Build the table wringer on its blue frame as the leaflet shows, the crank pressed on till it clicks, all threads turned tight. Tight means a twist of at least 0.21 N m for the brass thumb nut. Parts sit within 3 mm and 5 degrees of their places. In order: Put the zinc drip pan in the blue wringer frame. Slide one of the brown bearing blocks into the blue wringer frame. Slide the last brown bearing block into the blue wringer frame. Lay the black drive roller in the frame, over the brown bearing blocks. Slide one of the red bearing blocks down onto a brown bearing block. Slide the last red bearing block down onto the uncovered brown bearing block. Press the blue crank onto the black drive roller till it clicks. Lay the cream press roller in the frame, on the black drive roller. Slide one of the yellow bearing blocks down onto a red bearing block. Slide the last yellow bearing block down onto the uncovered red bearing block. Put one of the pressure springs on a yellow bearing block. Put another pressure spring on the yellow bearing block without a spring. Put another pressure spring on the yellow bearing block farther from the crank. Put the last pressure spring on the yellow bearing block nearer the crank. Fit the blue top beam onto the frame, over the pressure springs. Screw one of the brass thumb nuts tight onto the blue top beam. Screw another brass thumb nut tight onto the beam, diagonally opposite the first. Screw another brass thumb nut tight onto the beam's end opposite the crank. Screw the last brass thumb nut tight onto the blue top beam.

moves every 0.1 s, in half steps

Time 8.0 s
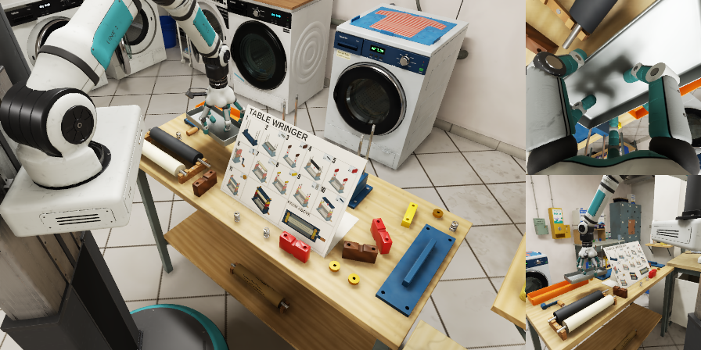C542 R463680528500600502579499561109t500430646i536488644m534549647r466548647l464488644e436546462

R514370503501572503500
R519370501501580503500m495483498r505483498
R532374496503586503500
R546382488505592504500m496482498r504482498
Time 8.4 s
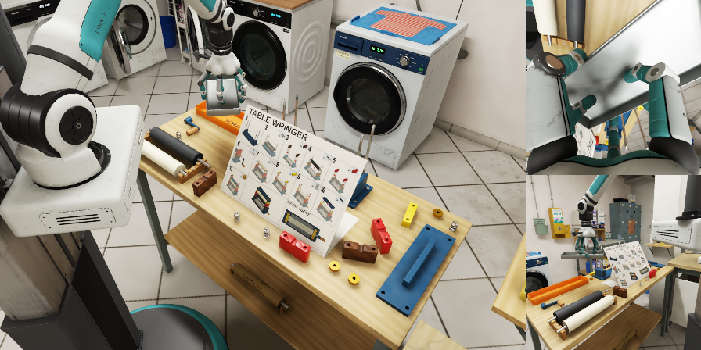C542 R469652528499600504600500504109t500430646i536488644m534548647r466548647l464488644e434531451

R565398477506596507500
R585418465506596507500
R602440455506592507500
R610462447507586509500m497483498r503483498
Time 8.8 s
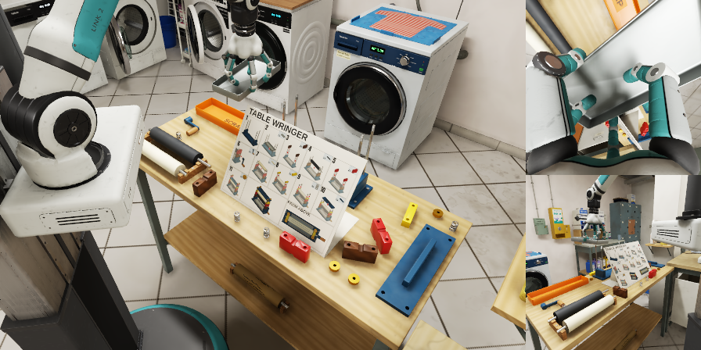C542 R489637520498600509578507438109t500429646i536488644m534548647r466547647l464488644e439524441

R614478443507580509500
R615490441507574509500m498482498r502482498
R613498440507570509500
R613504440506570511500
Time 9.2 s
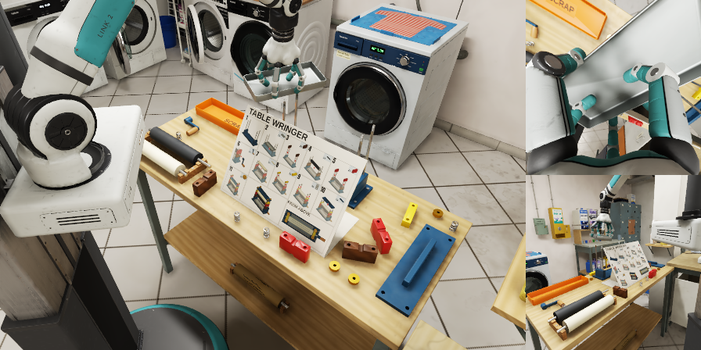C542 R511635510497599515538515409109t500429646i536488644m534547647r466546647l464488644e450526435

R609516443504572512500
R606534446500574511500m499482497r501482497
R592556453498570510500
R573578465494564509500
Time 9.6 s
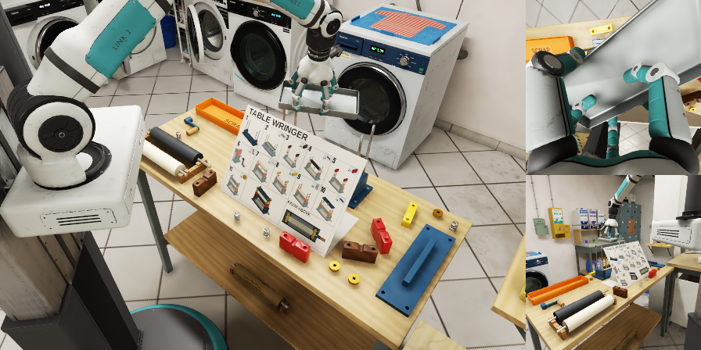C542 R537645497496598517477516404109t500428646i536488644m535546647r466545647l464488644e463536432

R548598478490556504500
R522616494487546501500
R504624502485536500500
R495624507486532498500
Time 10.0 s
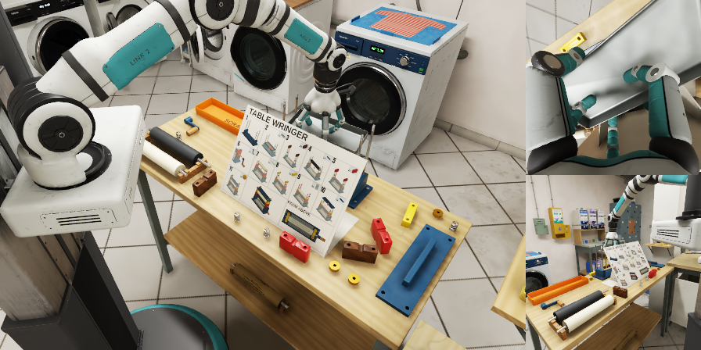C542 R542671496498600507446505416109t500427646i536488644m535546647r466545647l464488644e472553438

R493612508486526497500
R494594504488520497500
R495572502493514497500
R496550500t500522500m500484498r501484498
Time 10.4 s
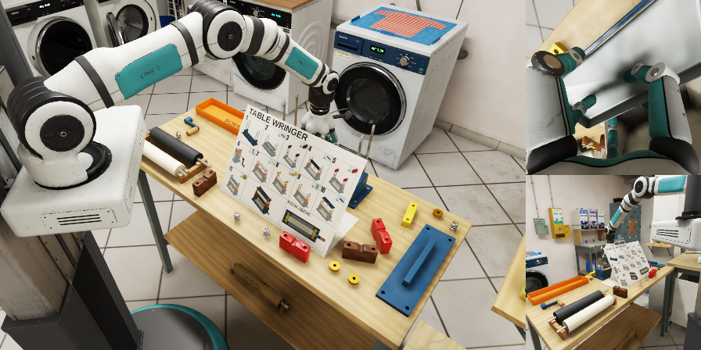C542 R541690497499600500435500424109t500427646i536488644m535546647r466545646l464488644e474570443

R496526498501502498500
hold
hold
R498496499
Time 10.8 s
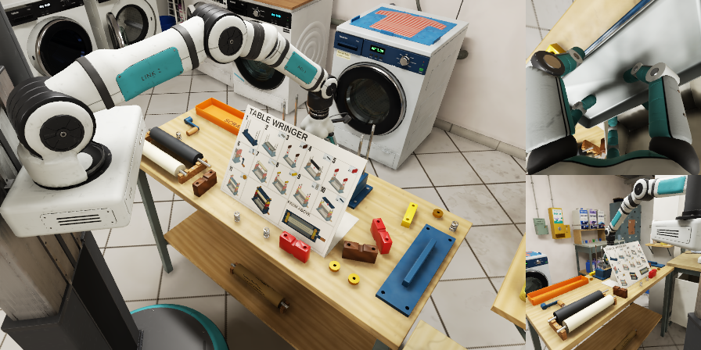C542 R541693497500600500434500425109t500427646i536488644m535546647r466545647l464488644e475573444

hold
hold
R497512497
R497528497498500499500
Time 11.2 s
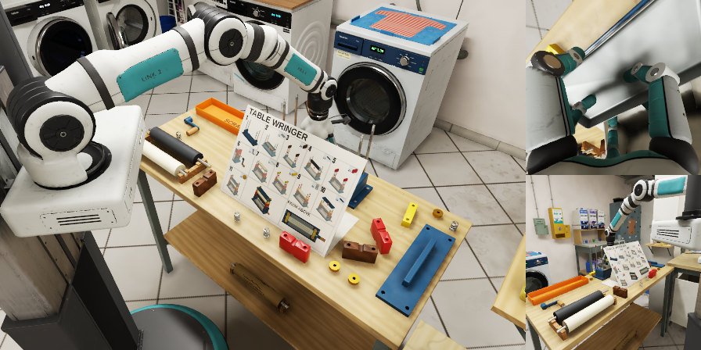C542 R541696497500600500434500425109t500427646i536488644m535546647r466545647l464488644e475574444

R497540497
R498544499
R498546499
R498544499
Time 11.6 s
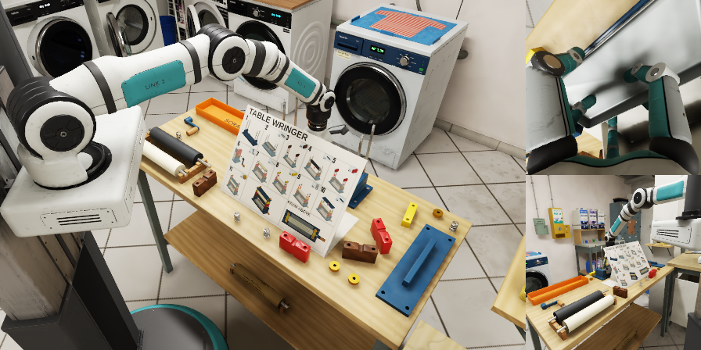C542 R541705497500600499434499425109t500427646i536488644m535546647r466545647l464488644e475583445

R497532497
R497518497
R499504497
hold
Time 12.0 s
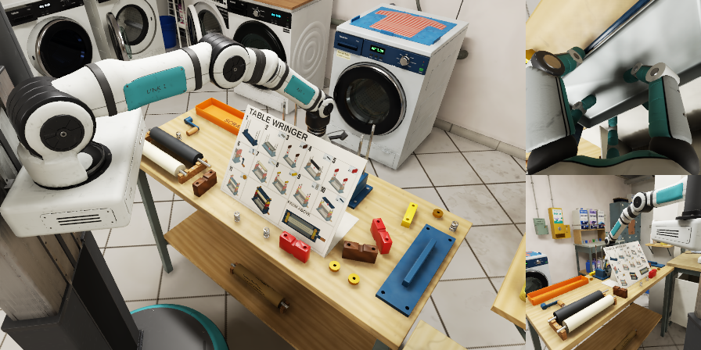C542 R541710497500600499434500425109t500427646i536488644m535546647r466545647l464488644e476588445

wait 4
R496498498
hold
hold
hold
Rt500511501m499493499r501493499
Rt500499500m500500501r500500501
Ri501500500m501500500r499500500l499500500
Rm501500500r499500500
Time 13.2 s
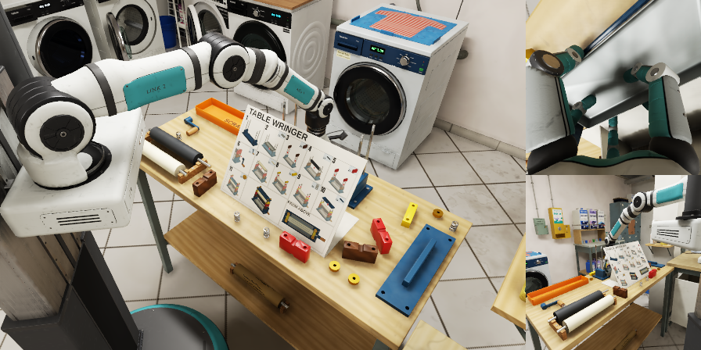C542 R541710497500600499434500425112t500425646i536488644m535547647r465547647l464488644e475588445

R499500497t500501500i502499500m501500500r499500500l498499500
Rt500499500i502499500m501501500r499501500l498499500
Rt500496500i506498501m504504500r496504500l494498501
Rt500495501i514496502m506508500r494509500l486496502
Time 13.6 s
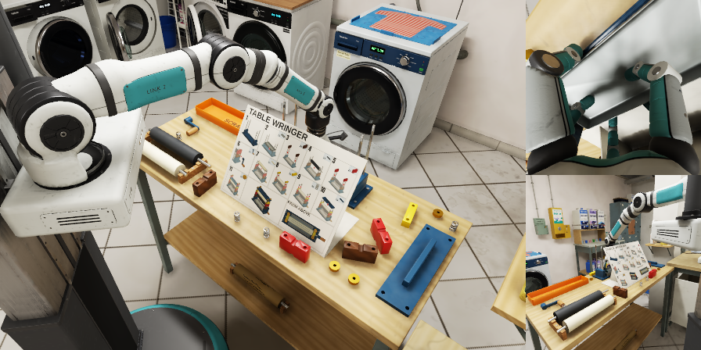C542 R541710497500600499434500425118t500422646i540487644m537550647r463549647l460487644e476589445

Rt500495500i520494502m506509499r493510499l480494502
Rt500495501i524492502m506509500r494510500l476492502
Rt500494500i524492501m506509500r494509500l476492501
Ri519494500m505507500r496507500l481494500
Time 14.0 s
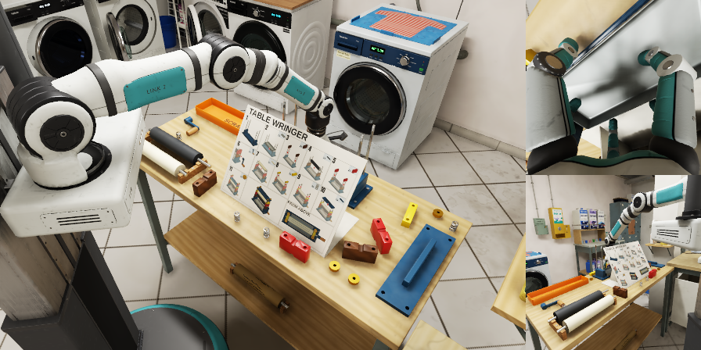C542 R541710497500600499434500425139t500416646i564479647m544559647r456560647l436479647e476589445

Rt500499500
Rm501502500
Rt500502501
Rt500503500
R497488497t500503500
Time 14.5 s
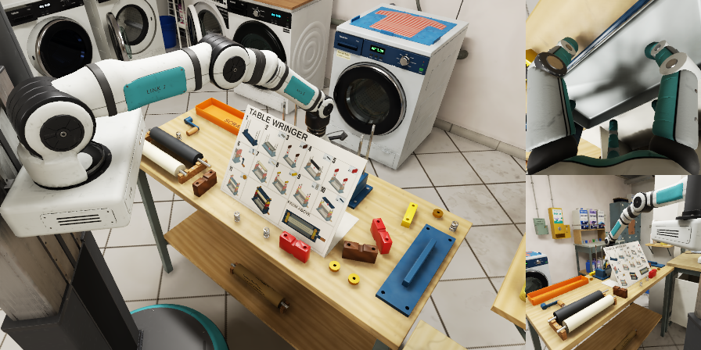C542 R541710497500600499434500425145t500416647i575476647m547564647r454564647l425476647e476589445

R497470497t500503500
R499448497500498500500t500503500
R499426497t500503500
R498404499500486500500
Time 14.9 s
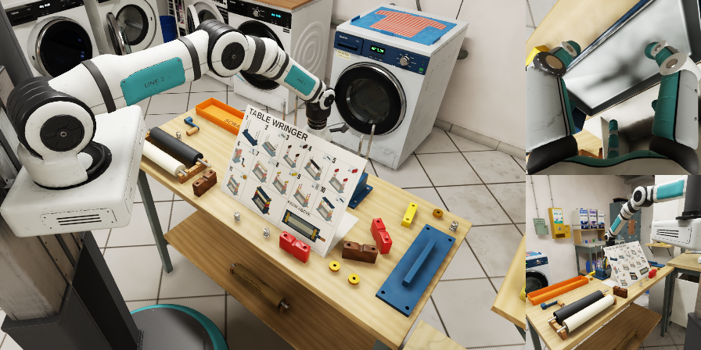C542 R541703497500600499435500424143t500420647i575476647m547564647r454564647l425476647e475579445

R499386502502466501500
R499376502501442503500
R499374502503420503500
R497376503504408502500
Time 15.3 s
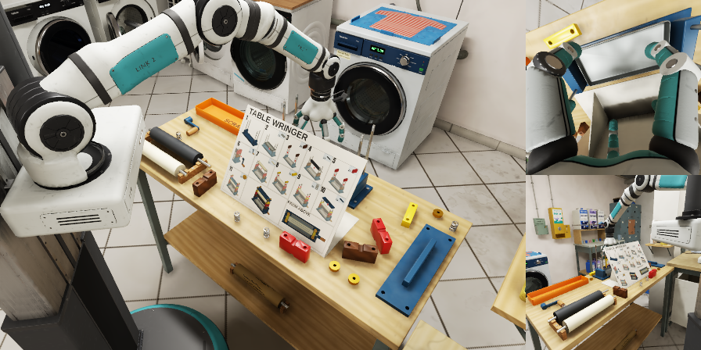C542 R541675498499600501471501404142t500421647i575476647m547564647r454564647l425476647e472561442

R492378503504404500500
R476384501503404499500
R458392498502404496500
R431408494499410493500
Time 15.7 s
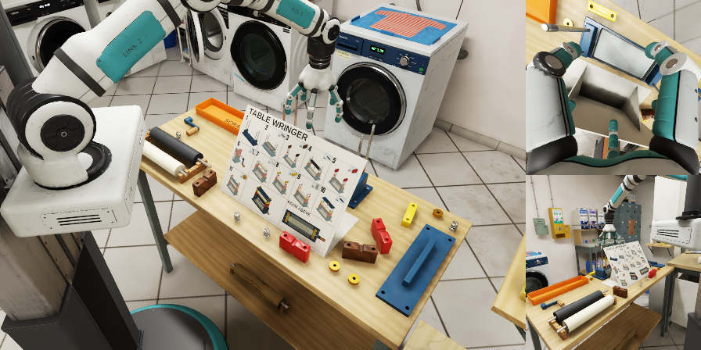C542 R536650499500600503542503409142t500421647i575476647m547564647r454564647l425476647e465543438

R406426492496418488500
R387450487494430487500
R377472485493444486500
R374490481492456488500
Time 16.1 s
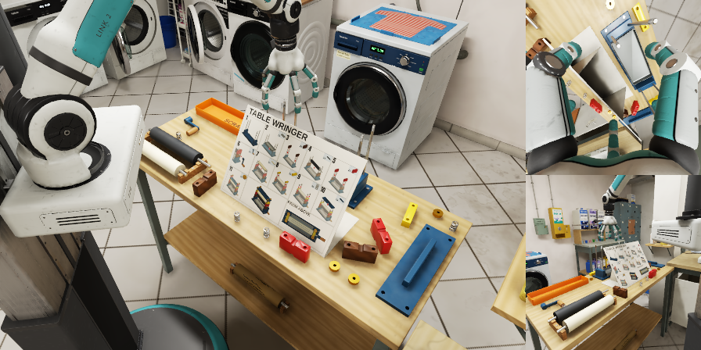C542 R514639497509600501582493444142t500421647i575476647m547564647r454564647l425476647e447523433

R372502481490466487500
R374510481490470487500
R374518481490470487500
R378532481487472488500
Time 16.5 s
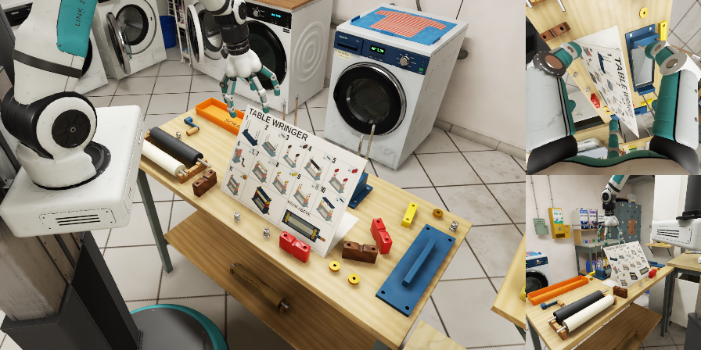C542 R490640493518598498592482464142t500421647i575476647m547564647r454564647l425476647e432513429

R383548481487476490500
R393564481486478492500
R407580480485480494500
R421594481486484497500
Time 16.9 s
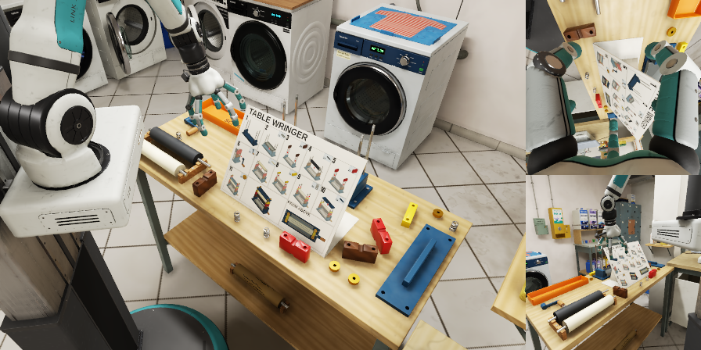C542 R463655489528596491595471486142t500421647i575476647m547564647r454564647l425476647e424514435

R433604484486486498500
R446610485487490501500
R458612485488492502500
R467604486490494503500
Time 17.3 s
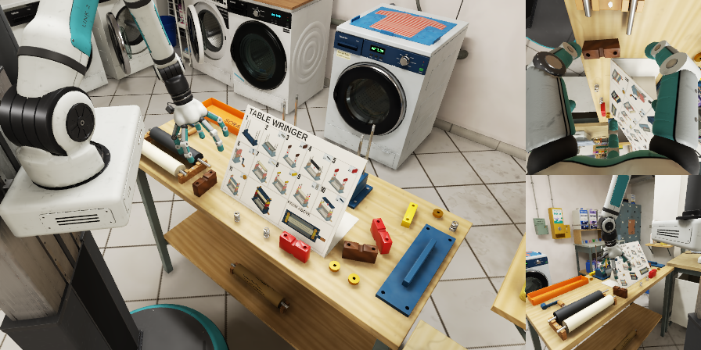C542 R451679486529594483595470497142t500421647i575476647m547564647r454564647l425476647e422528453

R472588489491496501500
R479566489493498501500
R484546491496498500500
R491526494
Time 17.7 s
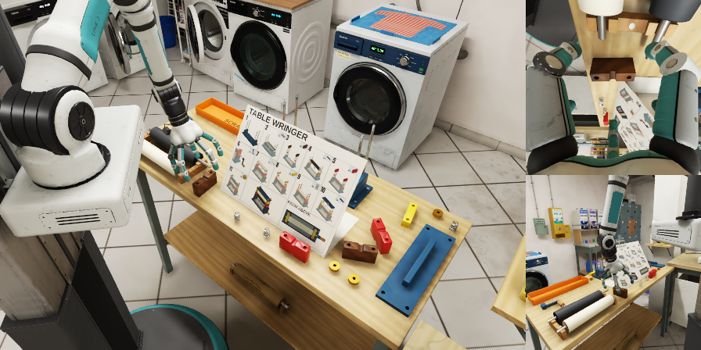C542 R446695484529593478595470501142t500421647i575476647m547564647r454564647l425476647e421540463

hold
hold
R500498500
hold
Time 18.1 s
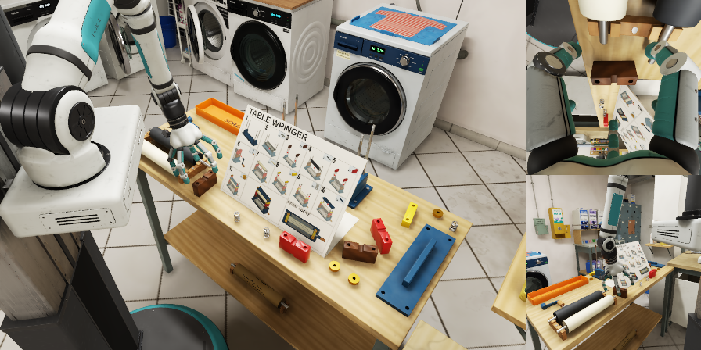C542 R446696484529593479595470501142t500421647i575476647m547564647r454564647l425476647e421541463

Rt500516502i485505502m495494500r509487502l508502500
Rt500525503
Rt500525502i485505502m495494500r509487502l508502500
Rt500522500i488504501m496495500r509488500l505502500
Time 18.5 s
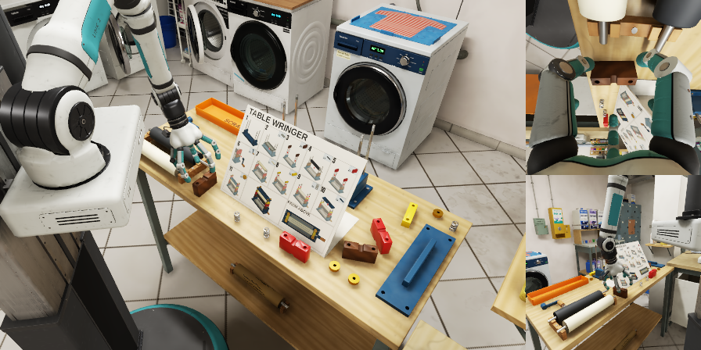C542 R446696484529593479595470501109t500446649i560481649m542558647r463551649l433478647e421541463

Rt500521499i489503501r507490499
Rt500518500i490503501r505492499
Rt500515499i490503501r504495498
Rt500516498i490503501
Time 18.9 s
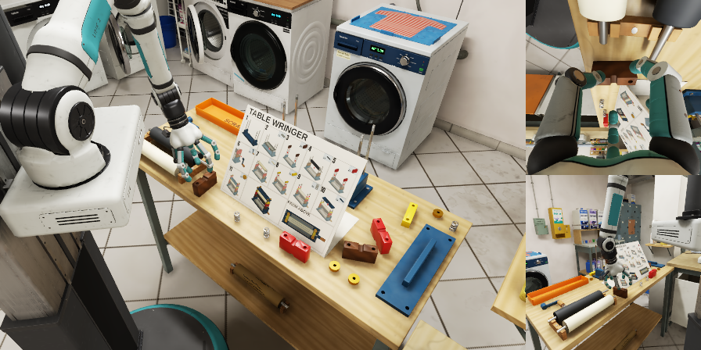C542 R446696484529593479595470501086t500466649i549484650m540555647r469542647l435479647e421541463

Rt500513498i490503500r502498499
Ri489504499
Ri489504499
Ri490503499
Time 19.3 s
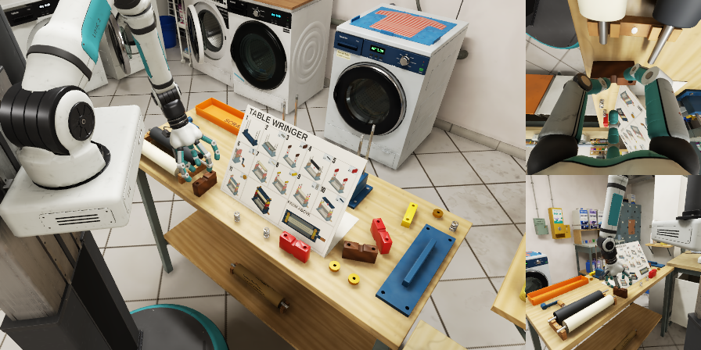C542 R446696484529593479595470501076t500479647i535489649m540555647r471540646l435479647e421541463

Ri490503499
Ri490503499
Ri490503498
R501498498i491503498
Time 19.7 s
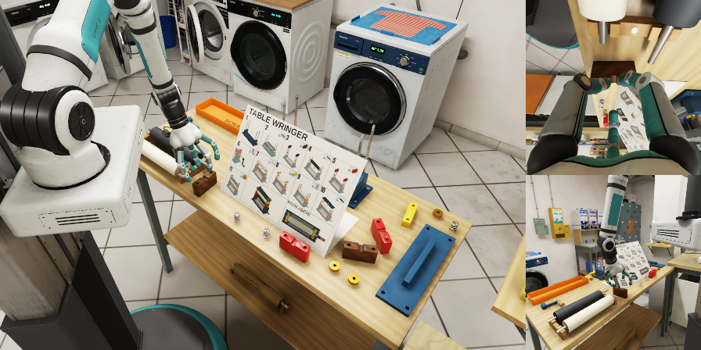C542 R446696484529593479595470501076t500479647i524492648m540555647r471540646l435479647e421541463

hold
hold
hold
R500514500499498502500
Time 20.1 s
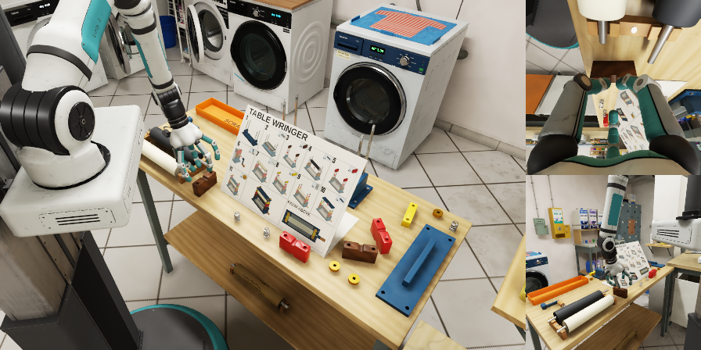C542 R446696484529593479596470502076t500479647i519494647m540555647r471540646l435479647e421541463

R500528500
R500540500
R500546500502500501500
R501542498
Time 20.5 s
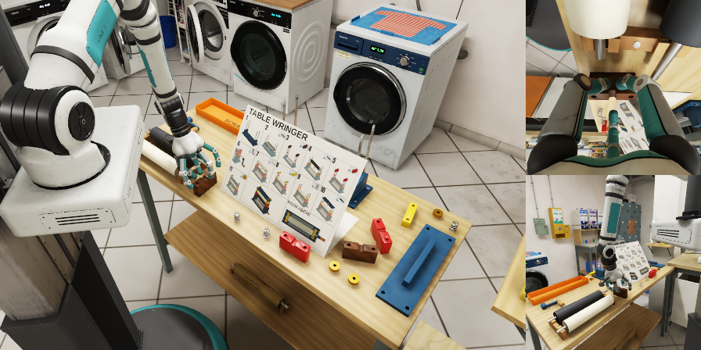C542 R446706484528593479596471502076t500479647i519494647m540555647r471540646l435479647e422548467

R501530498
R501514498
hold
hold
hold
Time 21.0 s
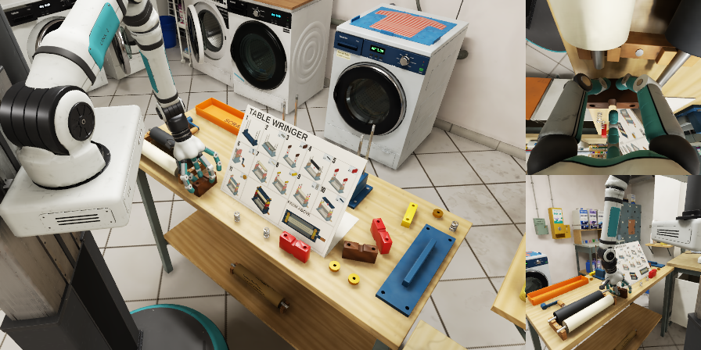C542 R446709484528594479596471502076t500479647i519494647m540555647r471540646l435479647e423552469

Rm491487500l515505500
Rm492489501l512504501
R499498497m493490501l511504501
Rm494492501l509503501
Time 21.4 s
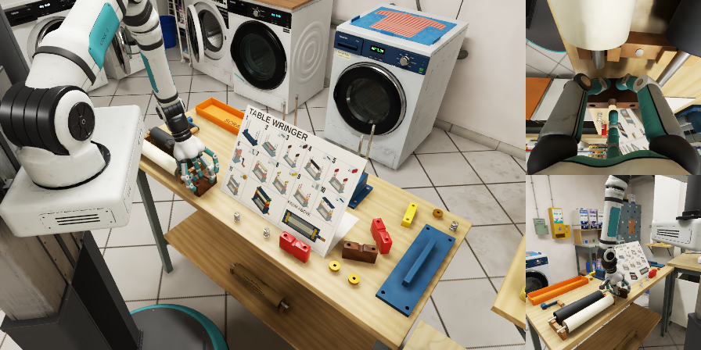C542 R446708484528594479596471502067t500479647i519494647m532545648r471540646l446483647e423552469

Rm494492501l509503501
Rm494491500l510503501
Rm493491500l510503500
Rl510504500
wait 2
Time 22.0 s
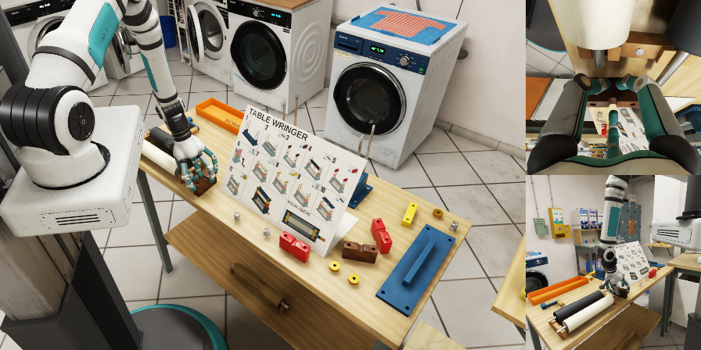C542 R446708484528594479596471502065t500479647i519494647m532541649r471540646l449482649e423552469

R499482497m493493499
R499460497
R496434498500502500500
R494410498499504497500
